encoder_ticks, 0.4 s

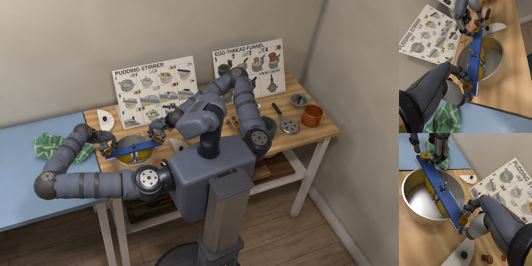R joints 104 19 -109 121 55 -65 89, 442 35 120, 0 0 -100, 90 43 0, 32, tips 14 23 124, 24 70 126, 6 70 125, -10 40 66, -22 40 59. L joints 109 74 -117 114 109 -47 -31, 460 262 119, -1 1 -100, -47 88 1, 32, tips 15 -23 124, 23 -71 126, 7 -70 125, -10 -41 66, -21 -39 59. Torso joints 702. Base. Camera -761 517 1520, 60 -35 -72, -45 -89 6
3236,2265,806,3425,2676,1305,3059,32,14,23,124,24,70,126,6,70,125,-10,40,66,-22,40,59,3286,2888,717,3348,3293,1510,1695,32,15,-23,124,23,-71,126,7,-70,125,-10,-41,66,-21,-39,59,702,0,0,2048

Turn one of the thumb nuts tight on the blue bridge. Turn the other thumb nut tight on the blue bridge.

3267,2336,752,3372,2856,1611,2552,32,15,23,124,24,70,126,6,70,125,-10,40,66,-22,39,59,3305,2920,702,3486,2879,1519,2357,32,15,-23,124,23,-71,126,7,-70,125,-10,-41,66,-21,-39,60,702,0,0,2048
